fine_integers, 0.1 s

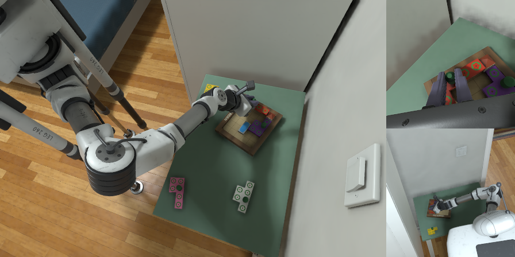R 723 291 846, 41 61 -68, 83 -55 1, 16. Camera 810 -165 1577, -30 33 -90, 89 44 -13
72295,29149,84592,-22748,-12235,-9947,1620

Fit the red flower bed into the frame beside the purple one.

72312,29163,83420,-22765,-12220,-9901,0
